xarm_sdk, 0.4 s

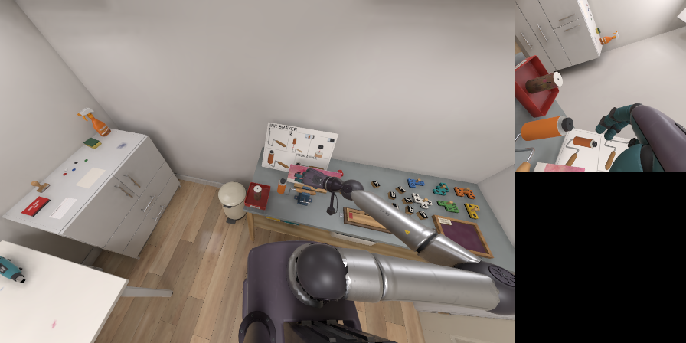R 465 -91 251, 58 -1 -82, 29 94 20, 70, tips 15 5 124, 24 89 125, 6 89 125, -10 40 66, -21 39 59. Camera 14 150 961, 58 -1 -81, -2 -100 0
arm.set_servo_cartesian([464.9, -91.0, 251.0, 166.4, 32.9, 155.2])
arm.set_gripper_position(616)
arm.move_thumb(14.9, 4.6, 124.2)
arm.move_index(23.9, 89.2, 125.2)
arm.move_middle(6.3, 89.1, 125.4)
arm.move_ring(-10.1, 40.4, 66.2)
arm.move_little(-21.5, 39.2, 59.3)

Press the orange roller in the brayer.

finish()
